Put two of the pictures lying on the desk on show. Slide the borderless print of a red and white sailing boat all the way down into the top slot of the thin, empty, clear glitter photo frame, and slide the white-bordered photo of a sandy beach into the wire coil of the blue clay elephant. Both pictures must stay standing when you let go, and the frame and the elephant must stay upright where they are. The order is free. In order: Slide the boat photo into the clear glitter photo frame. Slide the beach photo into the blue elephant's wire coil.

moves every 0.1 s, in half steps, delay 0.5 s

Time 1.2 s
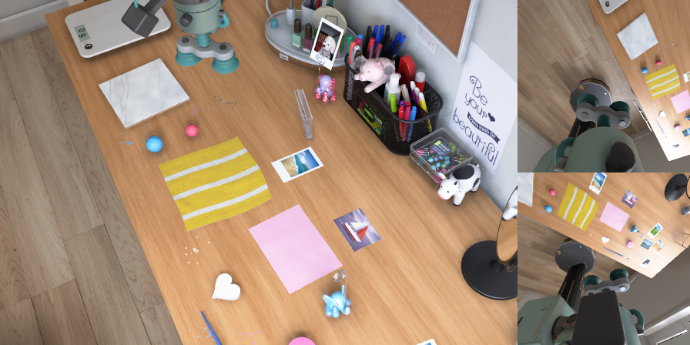C552 R476627391500600500594500467040e408568358 L378644457500600499594500467040e316584408

hold
R508512501501496498500
R518530503501488498500
R532550506499482497500
R548570510500480496500
R556582511500478494500
R558584509500480494500
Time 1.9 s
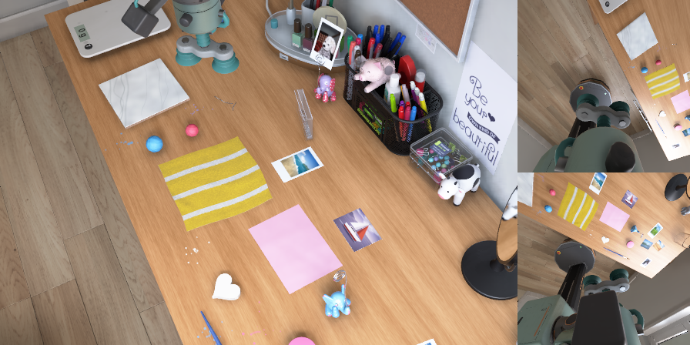C552 R476627391501600500595500468040e408568358 L378644457500600499594500467040e316583408

R558586509502482494500
R557586509501482496500
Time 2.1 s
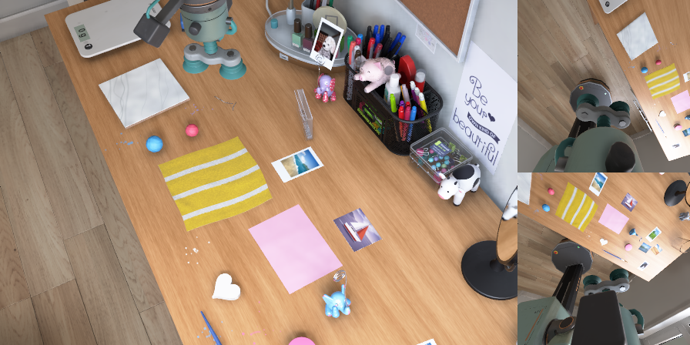C552 R479631392501600501596499473040e409569360 L378644457500600499594500467040e316584408

R558586509500482496500
R558586511500482494500
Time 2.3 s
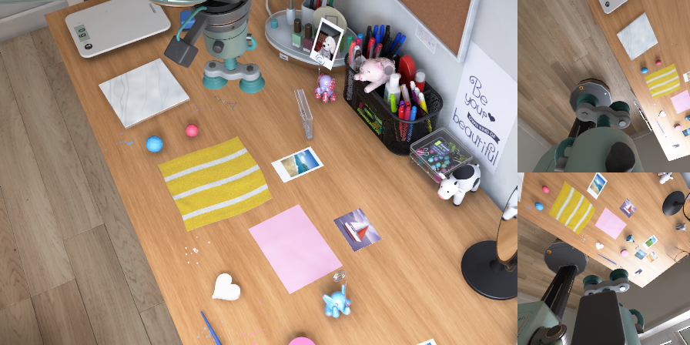C552 R485640393503600500598497481040e412573366 L378644457500600499594500467040e316584408

R558588511502484494500
R558586511502484494500
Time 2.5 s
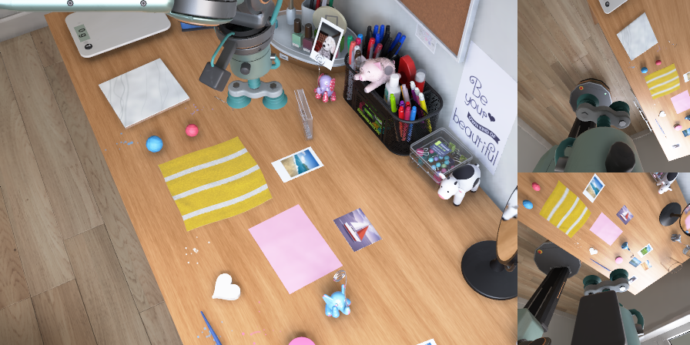C552 R491649394505600501599495488040e417578372 L378644457500600499594500467040e316584408

R558586511501484496500
R556588511501484496500
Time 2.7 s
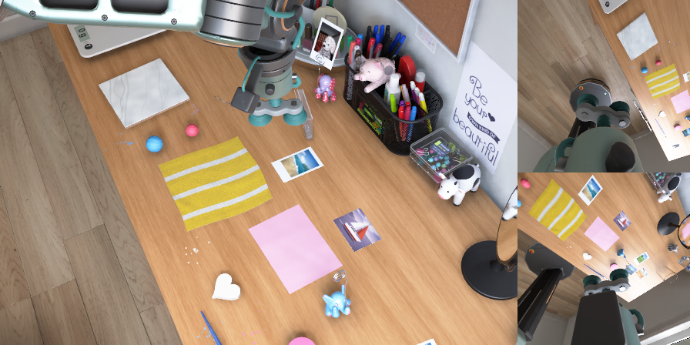C552 R498659395506600501600494495040e423584376 L378644457500600499594500467040e316584408

R556588511502484494500
R556588511502482494500
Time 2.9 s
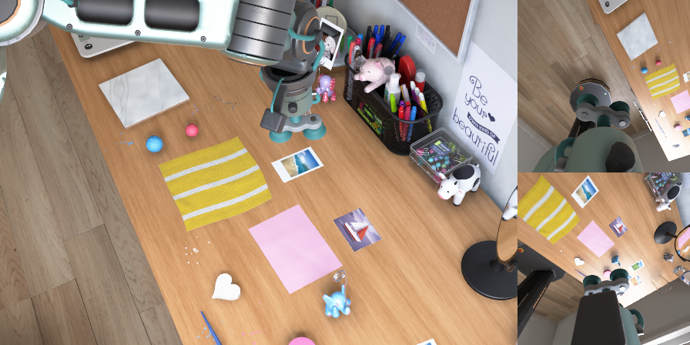C552 R504669396508600501600492502040e429590379 L378644457500600499594500467040e316584408

R554588510502480494500
R554590510502480494500
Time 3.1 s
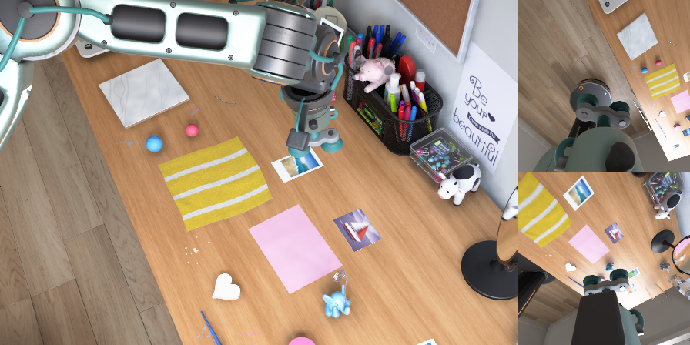C552 R511678397509600502599491508040e436597381 L378644457500600499594500467040e316584408

R548584510502480494500
R541578509500480494500
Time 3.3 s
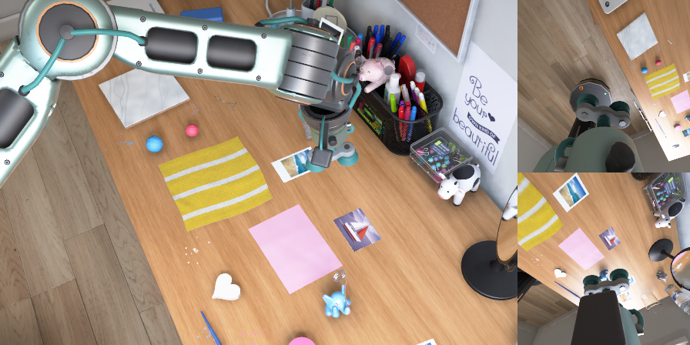C552 R517688398510599503598490514040e443605381 L378644457500600499594500467040e316584408

R531564508502482494500
R519546505502484494500
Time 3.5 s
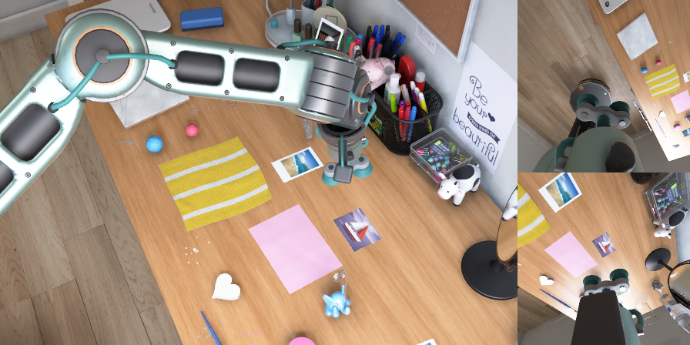C552 R523698399511599504597488522040e449614381 L378644457500600499594500467040e316584408

R509526504501490496500
R503508503501496498500
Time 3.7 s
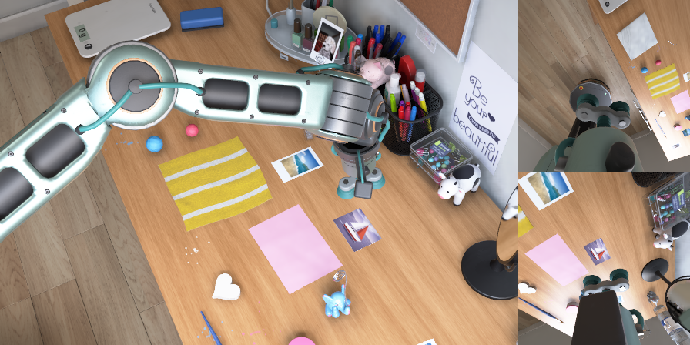C552 R529708400512599505595487529040e455623379 L378644457500600499594500467040e316584408

hold
R500500500
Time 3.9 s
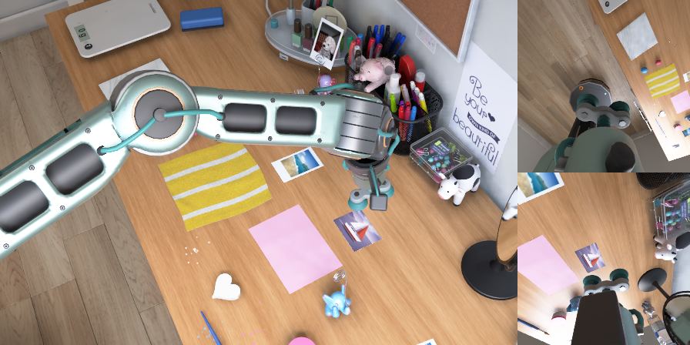C552 R533717401514599505592485537040e459633377 L378644457500600499594500467040e316584408

hold
hold
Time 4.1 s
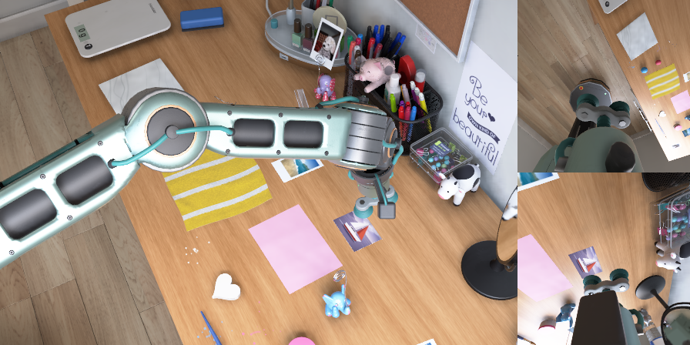C552 R535721402515599507589484542040e462638375 L378644457500600499594500467040e316584408

R500502500
R497516501
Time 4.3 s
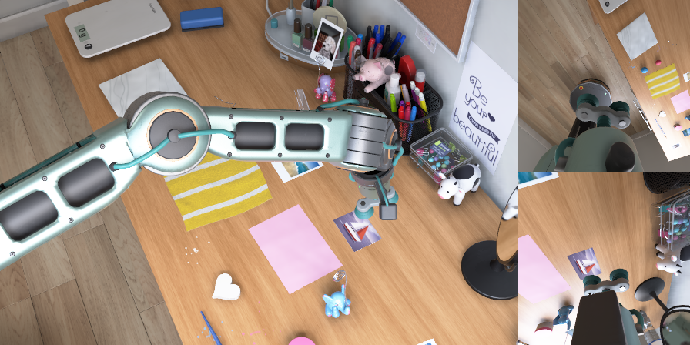C552 R535722402515599507589483542040e462640375 L378644457500600499594500467040e316584408

R497534501501498498460
R497546501
R497546503
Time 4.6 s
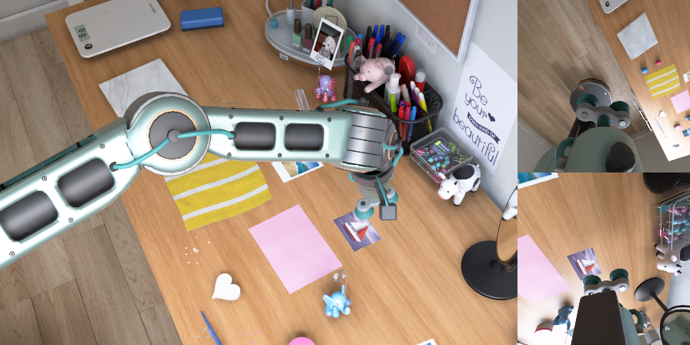C552 R536722402515599507589483542040e462640375 L378644457500600499594500467040e316584408

R499536502
R500524500
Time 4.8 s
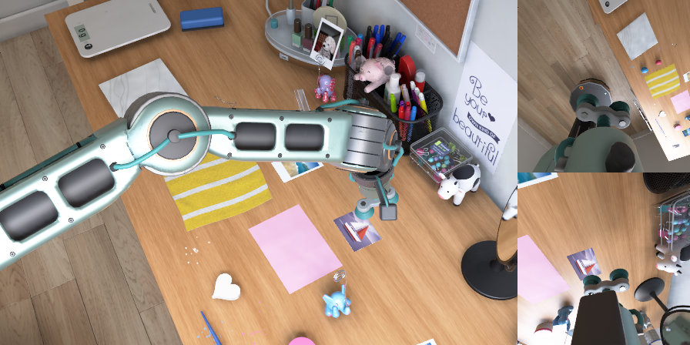C552 R536722402516599507589483542040e462640375 L378644457500600499594500467040e316584408

R498516499
R497514501
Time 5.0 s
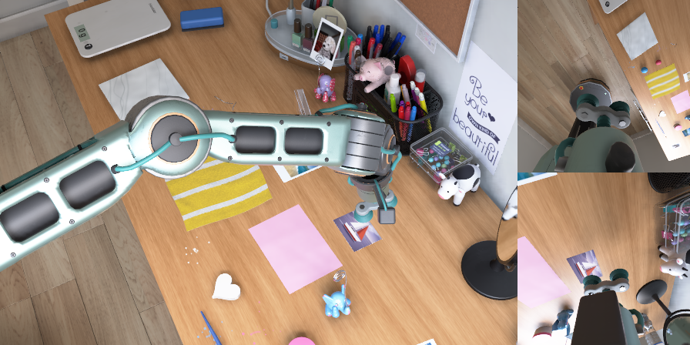C552 R535726402516598507589482543040e462642375 L378644457500600499594500467040e316584408

hold
R500502500
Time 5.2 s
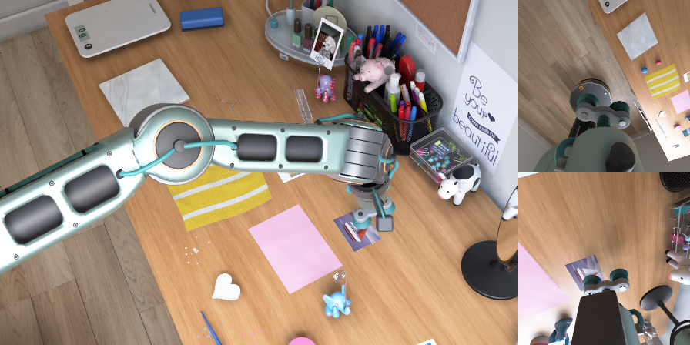C552 R535731402516598507588482543000e462646375 L378644457500600499594500467040e316584408

hold
hold
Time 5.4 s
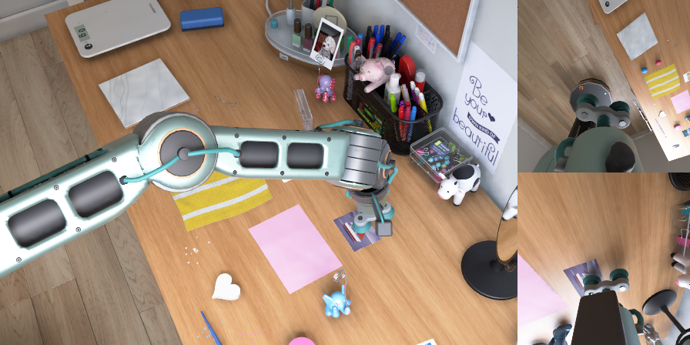C552 R535734402516598507588482543000e463649375 L378644457500600499594500467040e316584408

R500484500
R500466500
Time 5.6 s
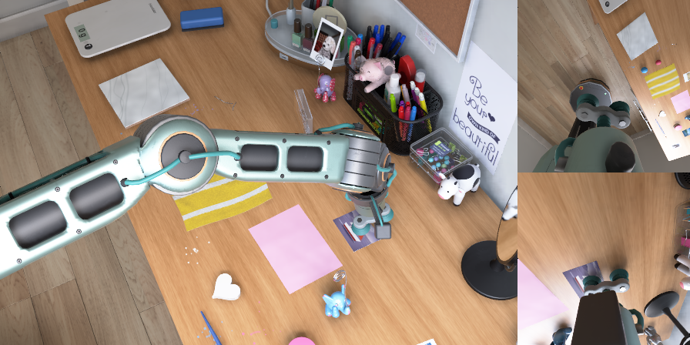C552 R535736402516598507588482543000e463650375 L378644457500600499594500467040e316584408

R499452502
R500448500
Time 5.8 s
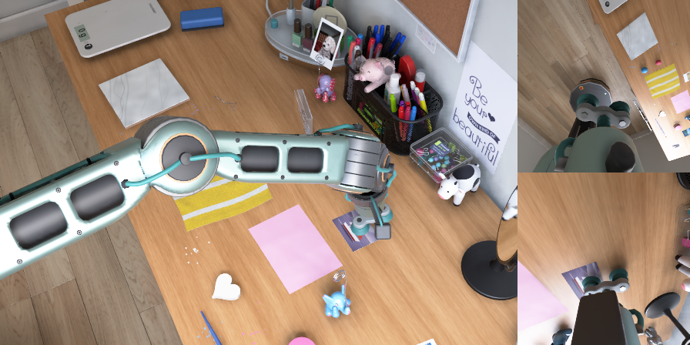C552 R535736402516598507588483543000e463650374 L378644457500600499594500467040e316584408

R500458500
R500472500
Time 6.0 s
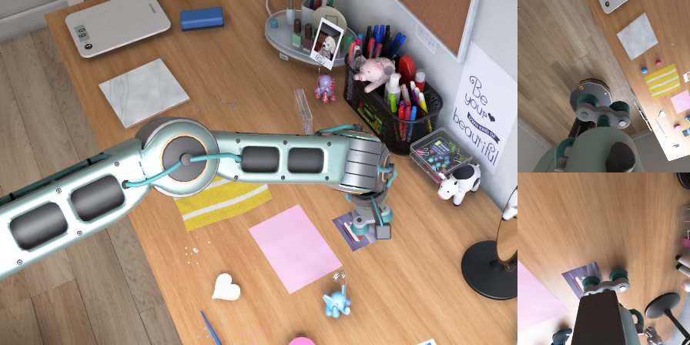C552 R535736402516598507589483543000e463650374 L378644457500600499594500467040e316584408

R500486500
hold
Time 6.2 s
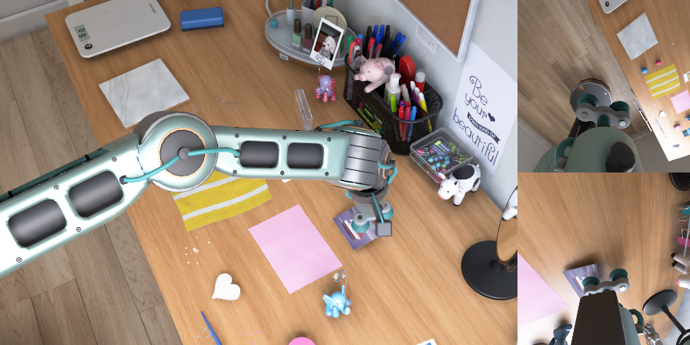C552 R535733402516598507589482543000e463647375 L378644457500600499594500467040e316584408

R500498500
hold
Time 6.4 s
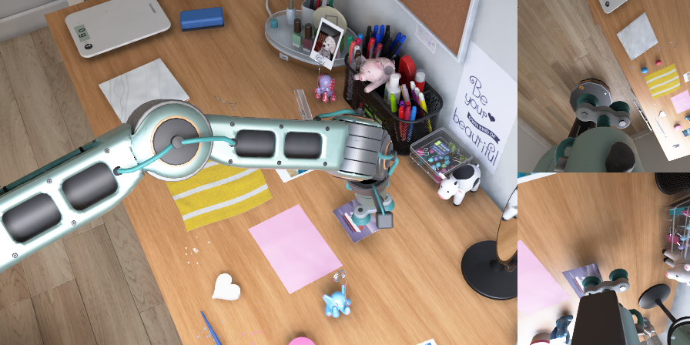C552 R535727402516598508588482543000e462643376 L378644457500600499594500467040e316584408

hold
hold
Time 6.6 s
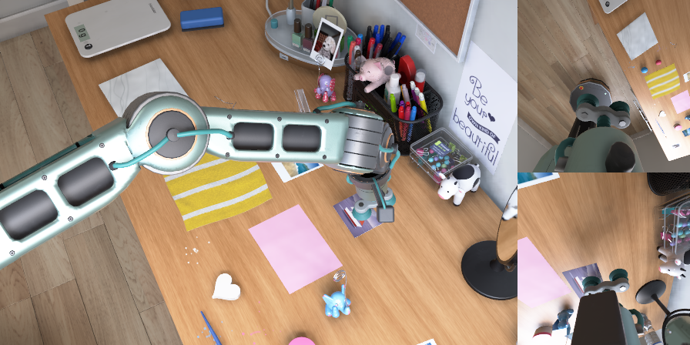C552 R535724402516598507589482543000e461640376 L378644457500600499594500467040e316584408

R497500507505500493500
R492496514508502484500
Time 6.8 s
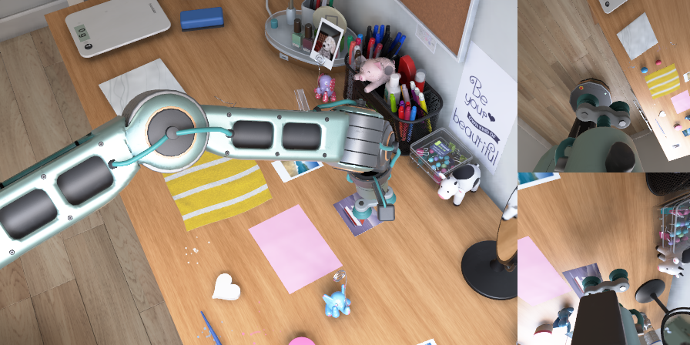C552 R535723402516598507589482543000e461640376 L378644457500600499594500467040e316584408

R488488521509504476500
R483482528509506471500e435480569
R479480537512506468500
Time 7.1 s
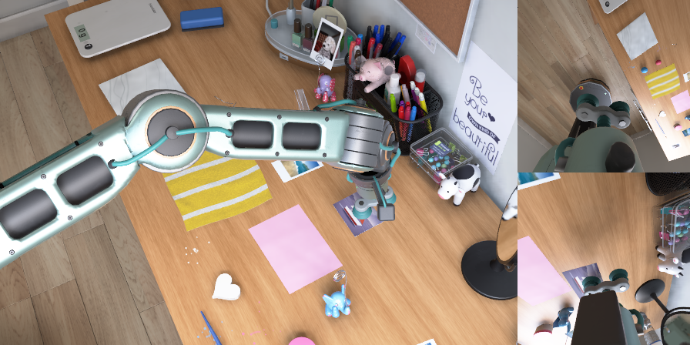C552 R535723402516598507589482543000e461640376 L378644457500600499594500467040e316584408

R477476543513506466500
R476472546513506466500
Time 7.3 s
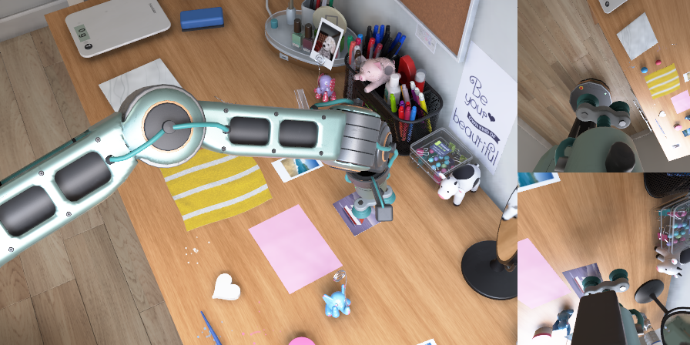C552 R535723403519598510588479542000e460639377 L378644457500600499594500467040e316584408

R474470552513506466500
R470470555513506466500
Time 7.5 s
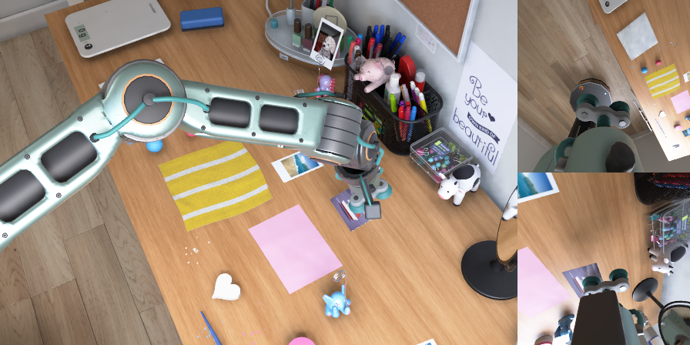C552 R533721406529595513586468540000e455636384 L378644457500600499594500467040e316584408

R469470559513506466500
R469470559513506466500
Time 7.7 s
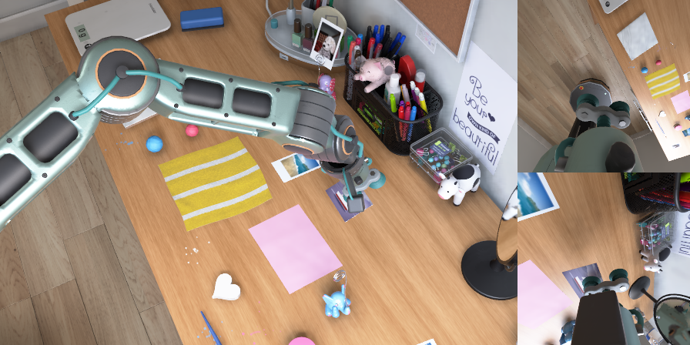C552 R531719411541590517582456536000e446634392 L378644457500600499594500467040e316584408

R469470559513506466500
R471470560513508466500
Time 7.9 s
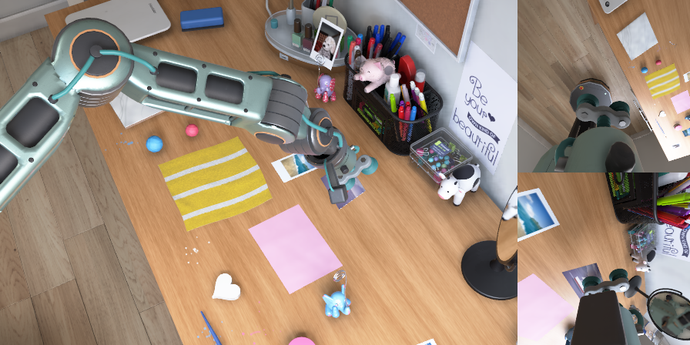C552 R528715416552583520577444531000e438632398 L378644457500600499594500467040e316584408

R471472560513508466500
R472476556514506464500
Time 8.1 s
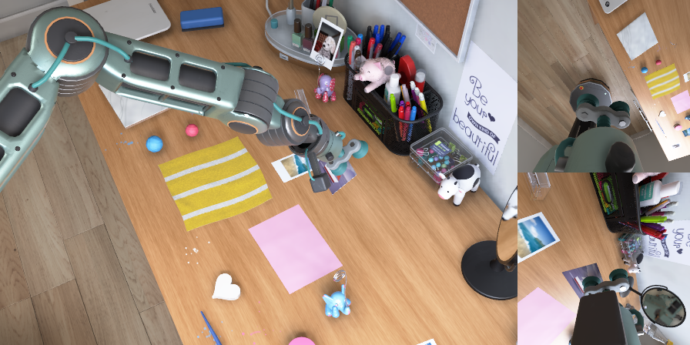C552 R525712423562575523570433526000e429631403 L378644457500600499594500467040e316584408

R473478554515506465500
R474482550515506465500
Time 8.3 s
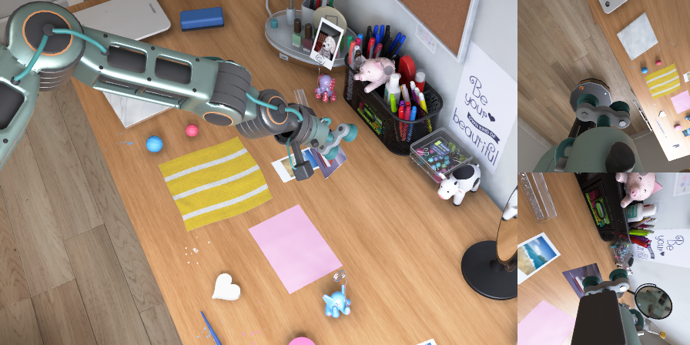C552 R521708429572565525561424522000e420632407 L378644457500600499594500467040e316584408

R476486546513506466500
R480492542513506466500e490550505
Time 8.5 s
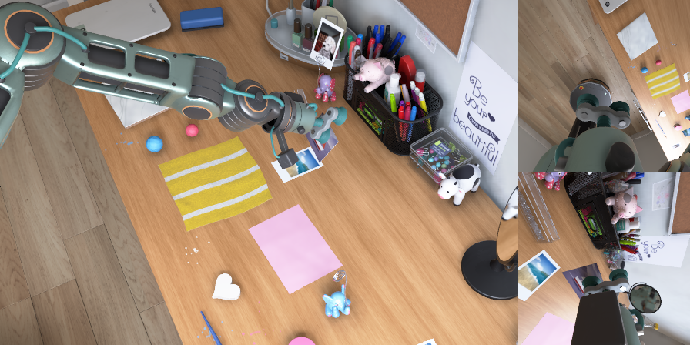C552 R518705436580554526552416516000e412634410 L378644457500600499594500467040e316584408

R483496534515506465500e509552499
R488502525515506467500e510560495
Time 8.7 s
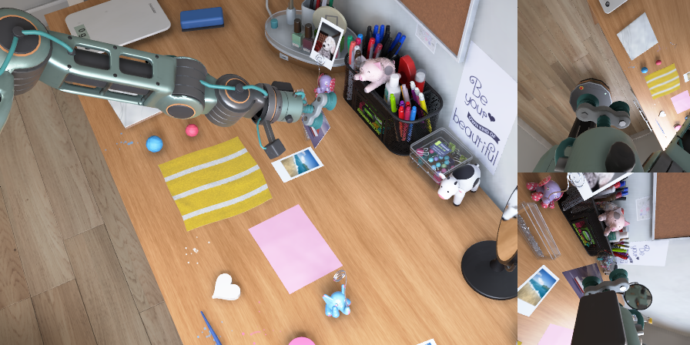C552 R515702442587542527541409510000e405638413 L378644457500600499594500467040e316584408

R491506518511506472500e513566494
R496508509509506478500
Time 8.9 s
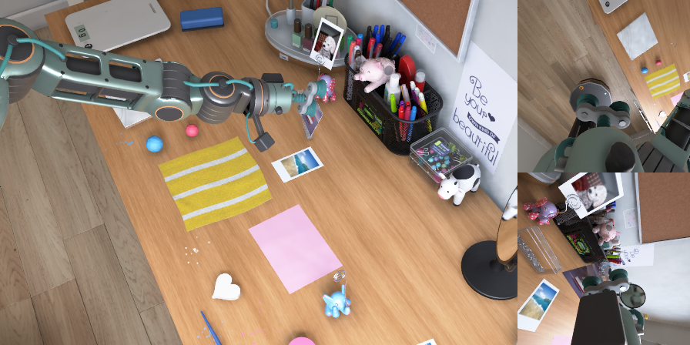C552 R512700448592530527530405504000e401643414 L378644457500600499594500467040e316584408

R499506504506504485500
R500504500504500491500
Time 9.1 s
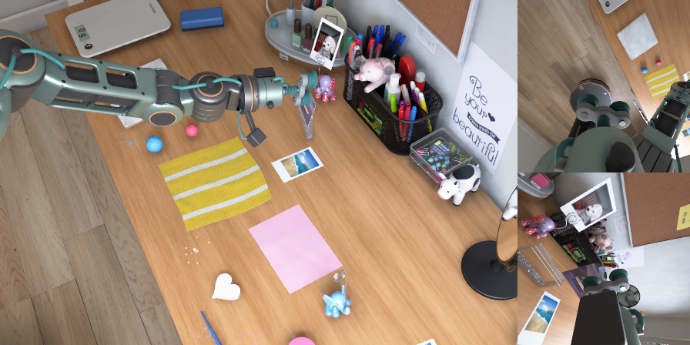C552 R510699453595517526518402499000e399649414 L378644457500600499594500467040e316584408

R500500500501500496500
hold
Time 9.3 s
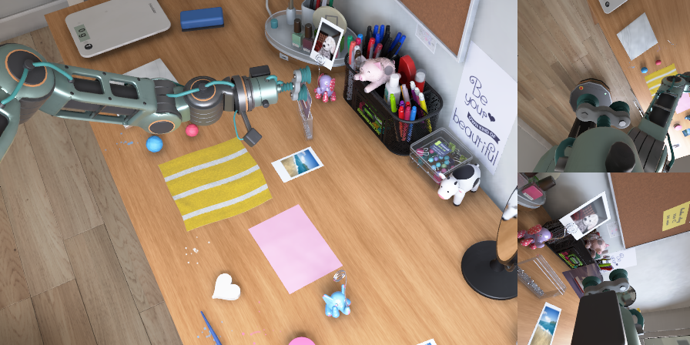C552 R508700455597505524506400493000e400654414 L378644457500600499594500467040e316583408

R500500500
hold
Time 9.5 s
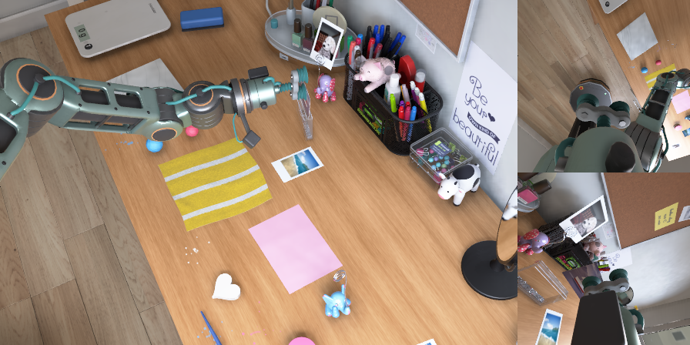C552 R508701456597497523499400491000e401661413 L378644457500600499594500467040e316584408

hold
hold
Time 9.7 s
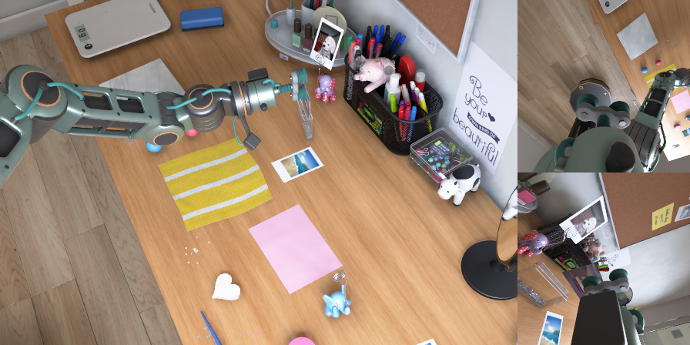C552 R508701456597494523496401490000e402664413 L378644457500600499594500467040e316584408

hold
hold
hold
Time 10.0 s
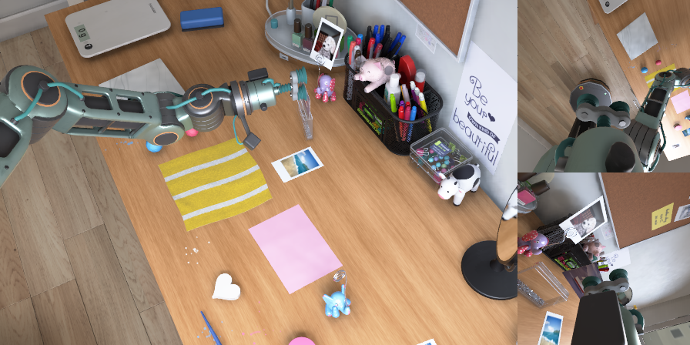C552 R508701457597494522497401490000e402664413 L378644457500600499594500467040e316584408

hold
R495502509504502500500
R489506517507504498500
R488510519506506500500
R490514515506504500500
R495510509504502500500
R497506503
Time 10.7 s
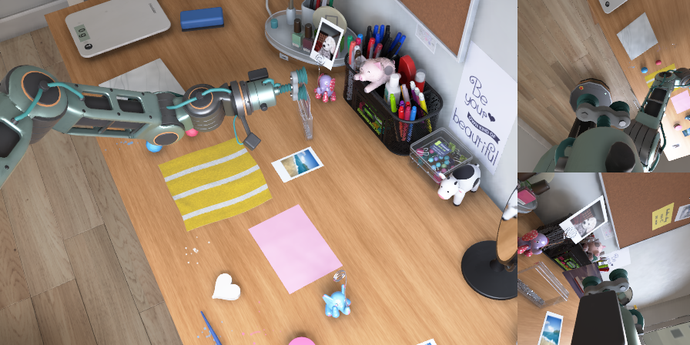C552 R508701457597494522497401490000e402664413 L378644457500600499594500467040e316584408

R499504502
R500504500
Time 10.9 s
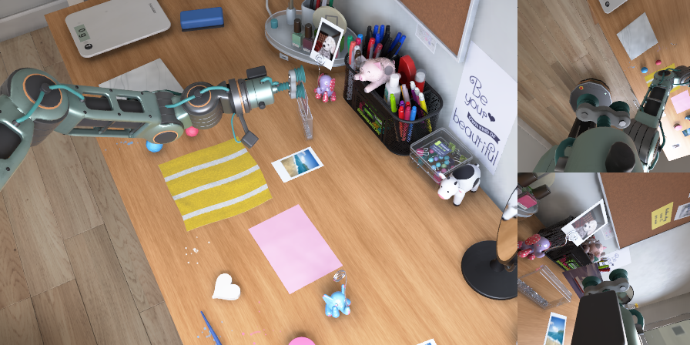C552 R507702459598494521496401487000e402666412 L378644457500600499594500467040e316584408

hold
R500502500
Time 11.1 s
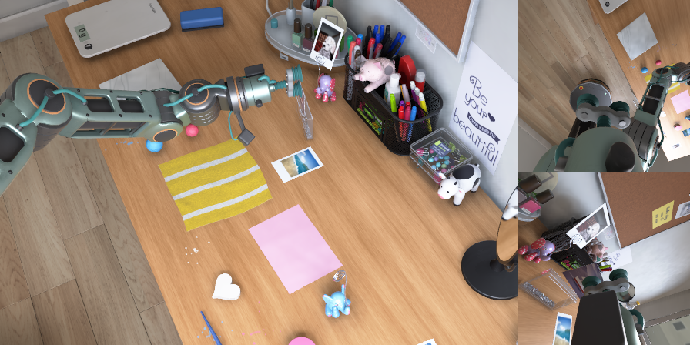C552 R505703460598494519497401485000e403668412 L378644457500600499594500467040e316584408

R502504501
hold
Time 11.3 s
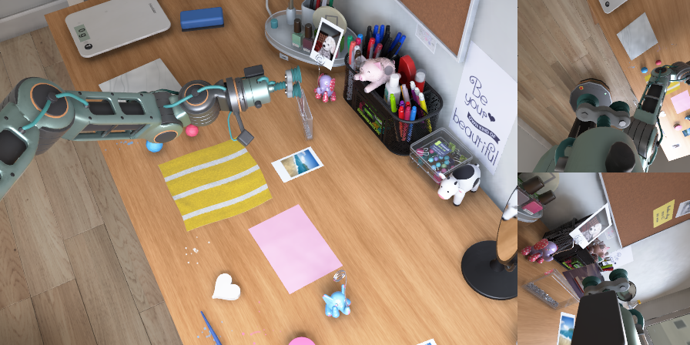C552 R505704461598494518497401484000e403669411 L378644457500600499594500467040e316584408

R503502499
R502504501
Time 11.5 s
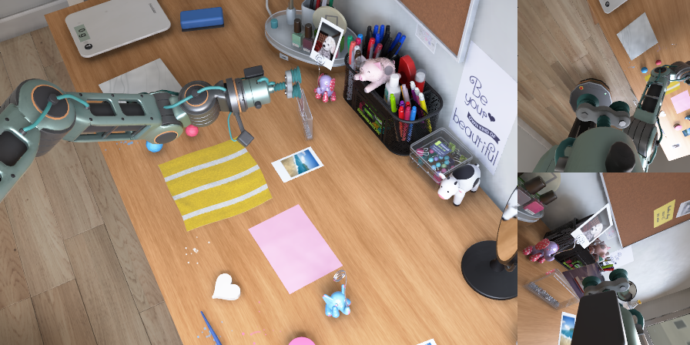C552 R505704461598494519497401484000e403670411 L378644457500600499594500467040e316584408

hold
R501504498
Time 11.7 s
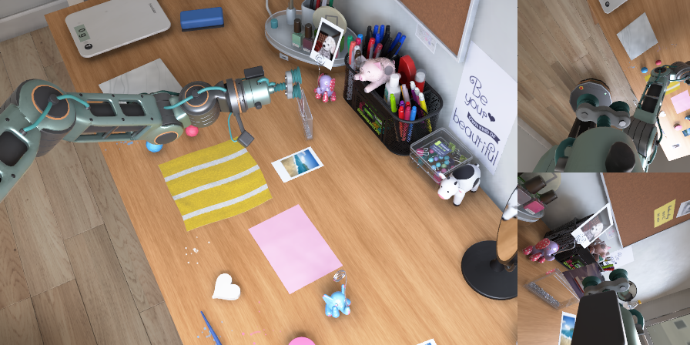C552 R505705461598494519497401484000e403670411 L378644457500600499594500467040e316584408

R501504496
R501504498498500499500
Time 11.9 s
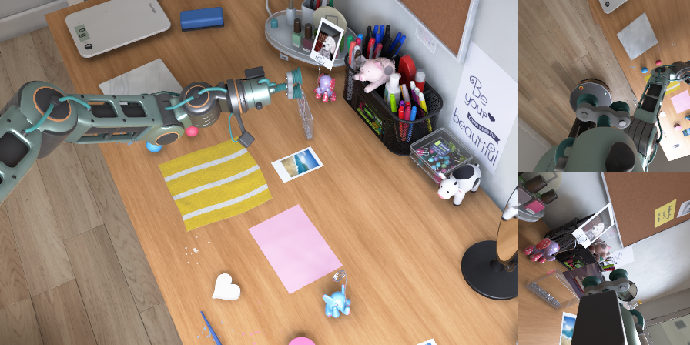C552 R506705461598494519497401484000e404671411 L378644457500600499594500467040e316584408

R498504499494500498500
R498506499494500498500
